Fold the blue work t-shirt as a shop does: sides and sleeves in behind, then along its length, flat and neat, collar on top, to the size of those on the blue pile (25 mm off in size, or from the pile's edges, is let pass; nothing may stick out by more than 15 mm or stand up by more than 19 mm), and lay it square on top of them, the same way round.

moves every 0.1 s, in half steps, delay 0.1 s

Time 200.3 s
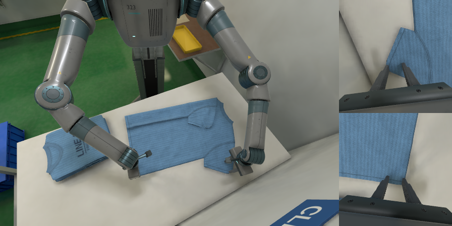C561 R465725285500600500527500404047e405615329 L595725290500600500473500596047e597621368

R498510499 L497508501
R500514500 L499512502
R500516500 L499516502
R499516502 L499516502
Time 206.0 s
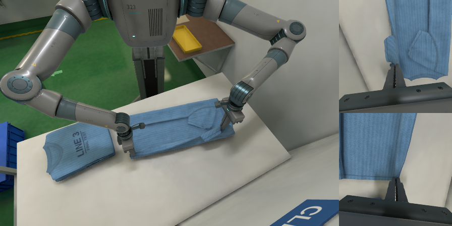C561 R460716304508596473526472408004e383607332 L582690337504599486473515595003e633598406

R491502527484500496500 L474518581488500498500
R491504527484500496500 L475526579488500498500
R492506525482500495500 L476532577486500497500
R492508525482500495500 L477538574486500497500
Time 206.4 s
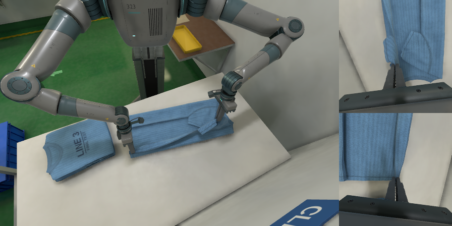C561 R458717308510593463525462411004e378611335 L578694352506597478473523594003e637601416

R492510525481500493500e483532516 L477544569484500496500
R492510523481500493500e483532516 L480548564484500496500
R492512520480500494500 L480554560483500493500
R495514518480500494500 L483560554483500493500
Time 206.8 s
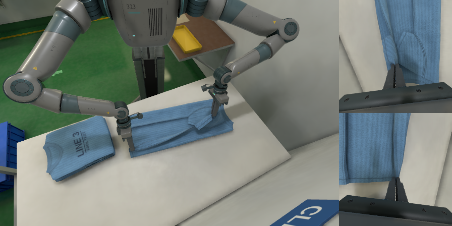C561 R457718312512589455524454415004e376615337 L575700361508595471474530592003e637605421

R494516515480500494500 L484564548480500494500
R495516513480500494500 L486564540480500494500e493548510
R494516511482500495500 L488560532482500495500
R497514510483500493500 L490554524484500496500
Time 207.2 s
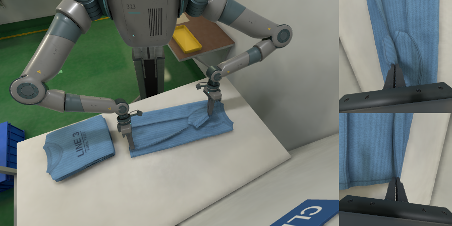C561 R457721314515583446523445420004e374622340 L573711368511592461475540588003e637613424

R496512507485500494500 L493548519486500497500
R497510505487500495500 L495540513488500496500
R498506504490500497500 L497532510490500497500
R498504504492500498500 L497524505493500496500
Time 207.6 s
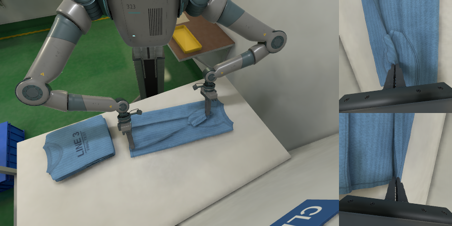C561 R456723315517578440521438425004e373628343 L572718371513588455476547585003e635619425

L497516505495500497500
hold
R499500502
L499500502
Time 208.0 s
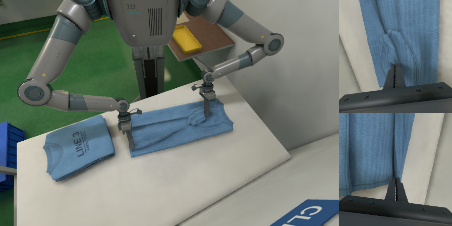C561 R456724315517577438521436426004e372630344 L572721371514587452476550583003e634622425

hold
hold
hold
hold
L500498500
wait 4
R497500501 L499500502
R497502501 L498502499
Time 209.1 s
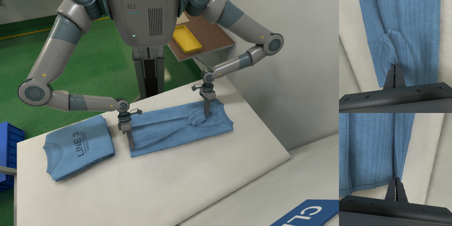C561 R456724315517577438521436426004e373630344 L572721371514587452476550583003e634622425

R497504501 L498504499
R499504502500500500510 L499504497500500500511
R500500500500500500509 L500500496
R500496496500500500508 L502496492500500500516
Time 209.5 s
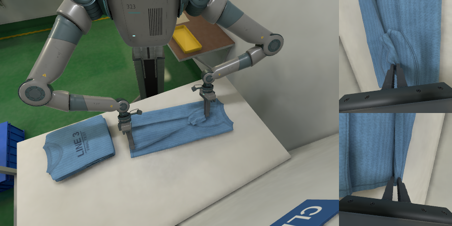C561 R456725315517577438521436426014e373630344 L572722371514587452476550583014e634623425

R501492494 L501492489
R500490491500500500509 L501490489500500500510
R502490492 L501490489
R502490492500500500508 L502490488498500499510
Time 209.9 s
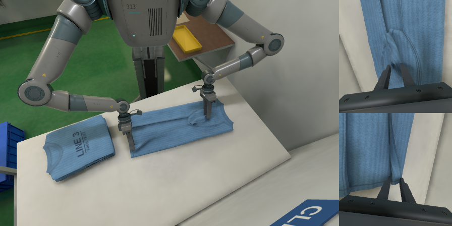C561 R457724314517577438521436426030e373629343 L573722369514587452476550583034e634622424

R502490492 L502490488
R502490492500500500508 L504490488500500500510
R500490491 L504490488
R500490491 L503490490
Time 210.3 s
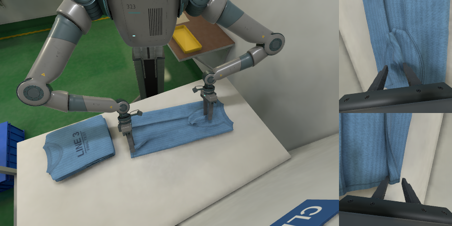C561 R457723312517577438521436426046e373628343 L573720367514587452476550583054e634621424

L502492492
R499494497
hold
hold
